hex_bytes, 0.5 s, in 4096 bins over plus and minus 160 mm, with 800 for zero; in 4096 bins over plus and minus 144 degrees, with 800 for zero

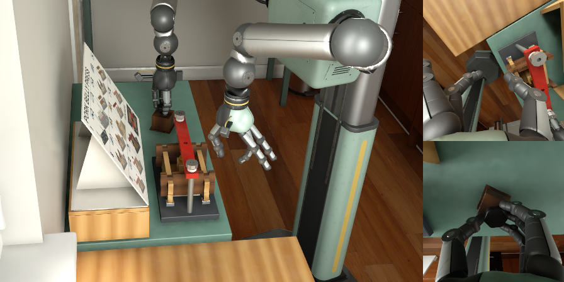R -99 1000 1716, -1 100 2, -24 -3 97, 37, tips 0 -24 144, 23 19 145, 0 30 147, -23 18 145. L 102 854 1245, 0 100 0, -92 0 39, 38, tips 0 29 145, 23 -102 129, 0 -27 146, -23 -103 129. Base. Camera 1078, 3 55 84, 100 -6 0

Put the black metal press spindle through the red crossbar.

7DF7C64248018017EAD328008008008008008008008008008008008007FC8017FE800800800B46800800800800800800800800800800800800800800800
